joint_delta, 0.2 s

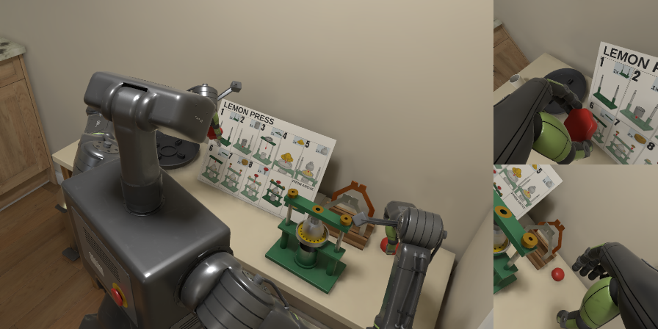R joints 38 36 -3 116 58 -96 -6, 498 -249 275, 21 5 -98, 80 56 20, 62, tips 15 8 124, 21 85 125, 4 85 125, -13 86 122, -28 88 109. L joints 64 62 -52 122 43 -116 124, 469 356 253, 34 -9 -94, -21 -98 1, 46, tips 15 -16 124, 24 -77 126, 6 -77 125, -10 -43 56, -22 -41 51. Torso joints 466. Base. Camera -222 -473 977, 56 55 -62, 73 -68 7

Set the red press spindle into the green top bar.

R500500501500501500500501t500500500i500500500m500500500r500499500 L670457315497590500622485t501481497i499510499m500510498r500501500l501501501 B500500500
